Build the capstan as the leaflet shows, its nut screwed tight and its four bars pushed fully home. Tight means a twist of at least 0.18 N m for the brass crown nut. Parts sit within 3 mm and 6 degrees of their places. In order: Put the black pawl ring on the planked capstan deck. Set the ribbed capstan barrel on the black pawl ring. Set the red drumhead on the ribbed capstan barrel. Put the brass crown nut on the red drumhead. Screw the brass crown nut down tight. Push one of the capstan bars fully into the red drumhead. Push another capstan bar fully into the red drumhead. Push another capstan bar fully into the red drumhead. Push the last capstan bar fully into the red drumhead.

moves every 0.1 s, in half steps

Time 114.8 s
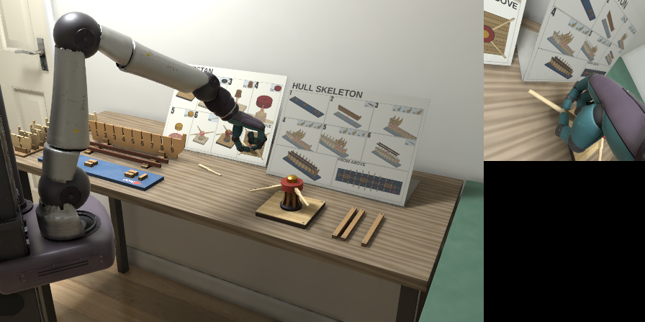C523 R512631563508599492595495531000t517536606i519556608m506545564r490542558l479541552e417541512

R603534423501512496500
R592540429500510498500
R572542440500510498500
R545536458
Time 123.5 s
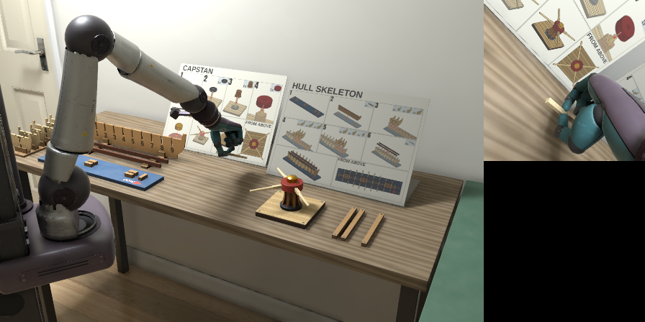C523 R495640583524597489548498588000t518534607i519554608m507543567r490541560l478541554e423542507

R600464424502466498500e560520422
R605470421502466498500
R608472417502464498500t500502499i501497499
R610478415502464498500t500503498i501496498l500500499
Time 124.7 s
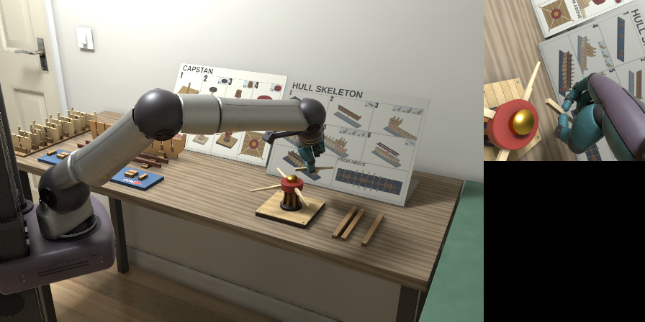C523 R548635544526596508491494599000t518534607i519553608m507544564r490542558l478541553e464575473

R529540458502476500500
R510524477502486500500t500503499i500497498m500500501
R501508492t500502499m500500502r500500501
Rl501500501
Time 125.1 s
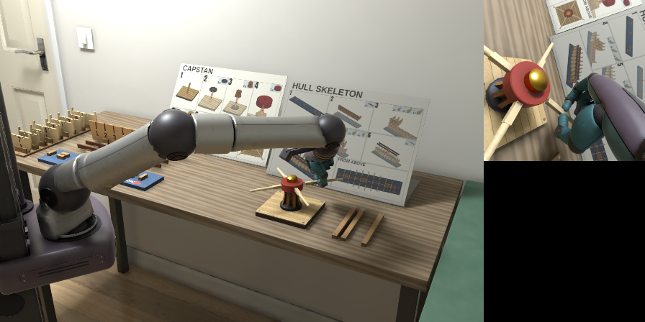C523 R554641537525596513478492597000t518534607i519553608m507544565r489542558l478541553e469582472

R498500502498500500500m500500502r500499502
Rl501500501
hold
R498498502500498500500
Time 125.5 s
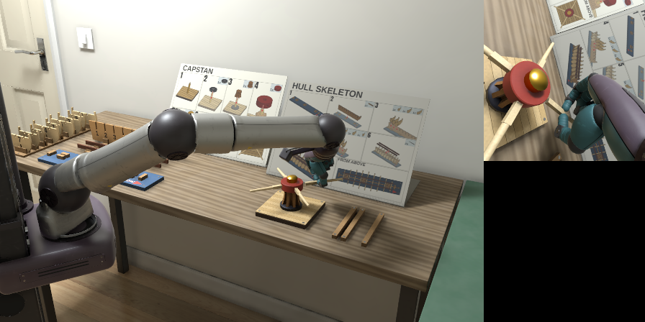C523 R554641537525596513477493597000t518534607i519553608m507544567r490541560l479540554e470582473

R497496506502492500500
R493496507502490502500
R485498504
R480498497
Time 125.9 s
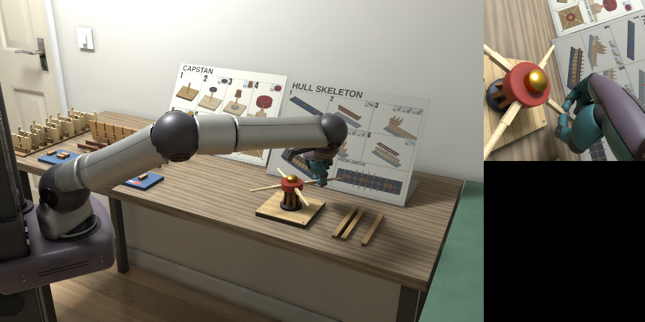C523 R553641538523596514473492596000t518534607i519553608m507544567r490541560l479540554e470583473

R475498492
R471498492
R467498491
R471498492500502500500
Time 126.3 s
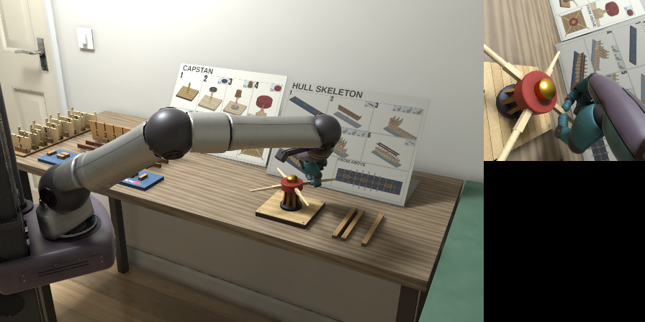C523 R549641536523596514473492596000t518534607i519553608m507544567r490541560l479540554e467580470

R481498491500506500500
hold
R498498498500504500500
hold
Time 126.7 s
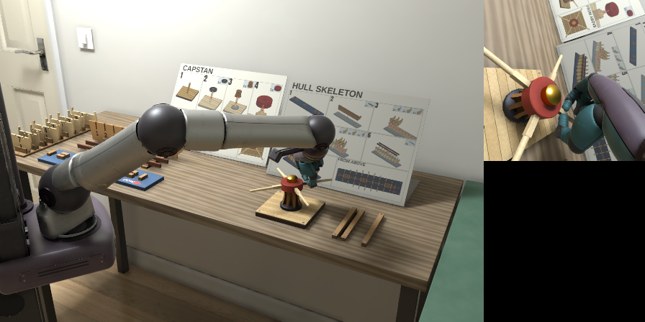C523 R547641535523596514476492597000t517534607i519554608m507544567r490541560l479540554e465578468

hold
Rt500501500i500498499
R500500500t499500500i500499500
Rt500498500i500502500
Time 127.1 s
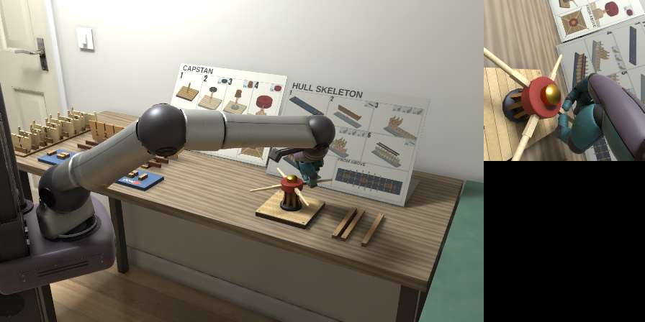C523 R547641535523596514476492597000t517534607i519554608m507544567r490541560l479540554e465578468

Rt500495501i499504500
Rt500492501i499510499m500500502r500500502l500500501
Rt500496499m500499503r500499503l500500502
Rt500501499m500498504r500499504l500500503
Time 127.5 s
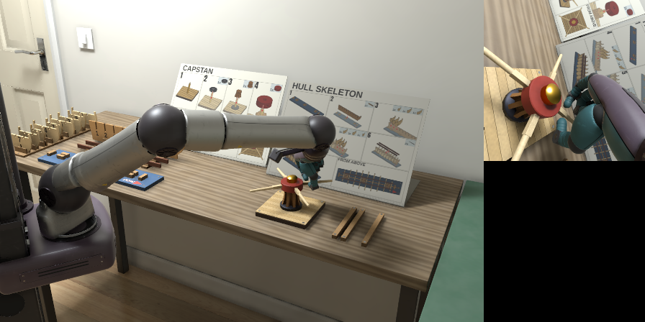C523 R547641535523596514476492597011t517527607i518563608m507544569r490541562l478540555e465579468

R498494500i500501500m500500504l500500502
R502468500m500501504r500500502l500500502
R510434501r500500502
R519402505
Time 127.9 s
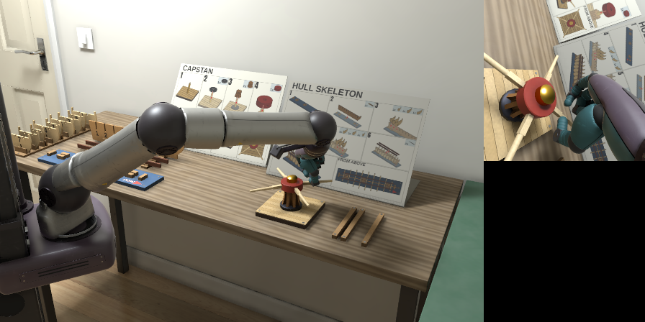C523 R548637535524596514476492597009t517530607i518564608m507544574r490540565l478540558e465578469

R529386508
R535386511l501499501
R535396509
R523432506
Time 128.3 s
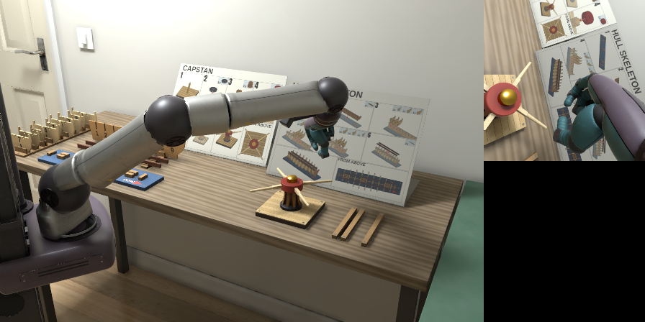C523 R554618537524596514476492597009t517530607i518564608m507544574r490540566l479540559e468577478

R512464504
hold
hold
hold
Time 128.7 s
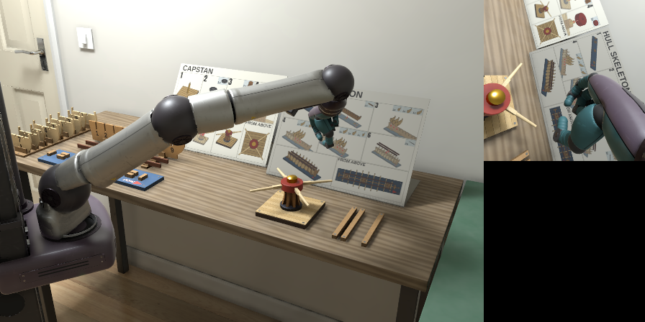C523 R556613537523596514476492597009t517530607i518564608m507544574r490540566l479539559e470578481

hold
hold
hold
hold
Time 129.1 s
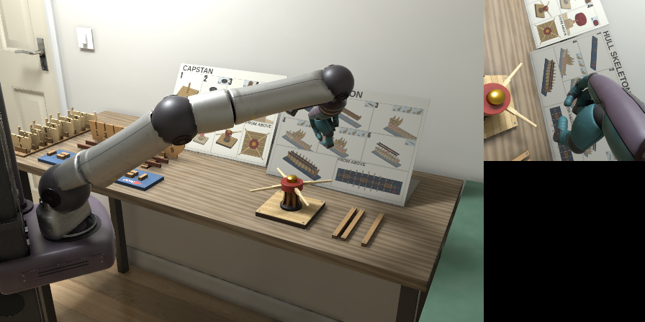C523 R556613537523596514476492597009t517530607i518564608m507544574r490540566l479539559e470578481

hold
hold
hold
hold
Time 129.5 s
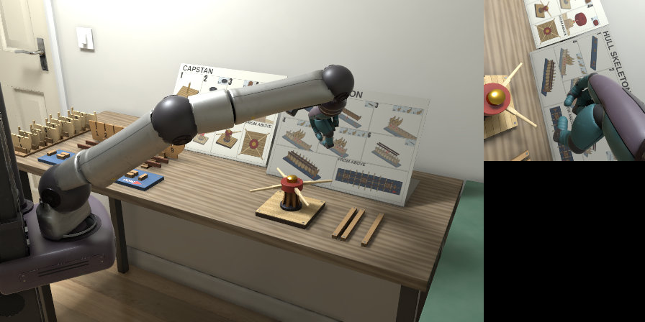C523 R556613537523596514476492597009t517530607i518564608m507544574r490540566l479539559e470578481

done
